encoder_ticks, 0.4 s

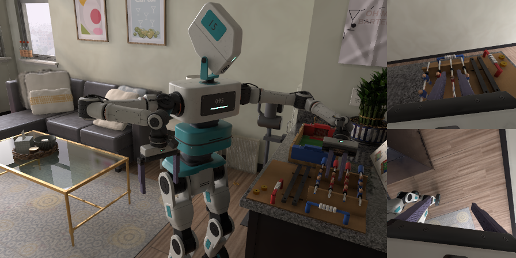R joints 51 99 -47 133 -83 89 -144, 287 -389 78, 0 0 -100, 0 -100 0, 128. L joints 85 52 -92 74 -44 48 -63, 634 193 105, 37 -73 -57, -89 -45 0, 34. Torso joints 384. Base. Camera 1158 -855 655, -77 54 -34, 57 82 2
2626,3173,1508,3559,1099,3060,410,128,3011,2642,1006,2886,1546,2592,1327,34,384,0,0,2048

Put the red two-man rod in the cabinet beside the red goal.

2626,3173,1508,3559,1099,3060,410,128,2962,2614,1014,2863,1549,2562,1294,34,384,0,0,2048
